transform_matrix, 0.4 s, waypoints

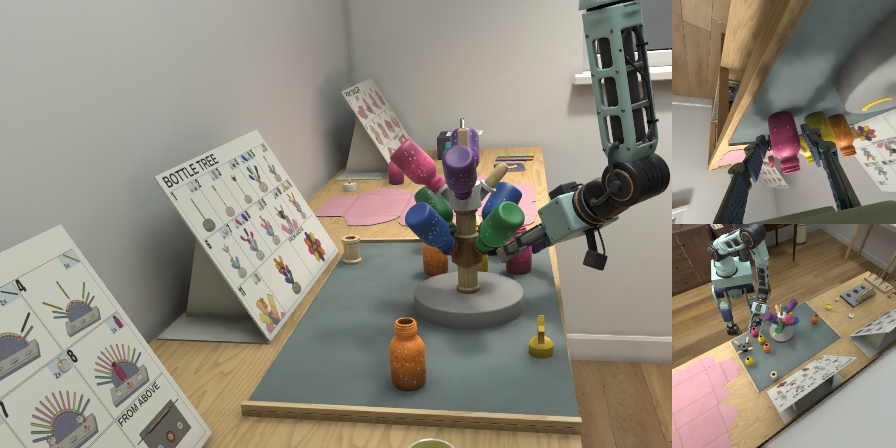R 438 106 55, 71 -41 -57, 50 87 -1, 60. Base. Camera 58 1218 458, 55 -79 -28, -83 -55 -8
matrix: -0.502 0.495 0.709 0.438 0.278 0.869 -0.410 0.106 -0.819 -0.009 -0.573 0.055; gripper: 0.060
base: 0.000 0.000 0.000

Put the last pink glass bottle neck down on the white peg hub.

matrix: -0.501 0.496 0.709 0.440 0.278 0.868 -0.411 0.105 -0.819 -0.009 -0.573 0.051; gripper: 0.033
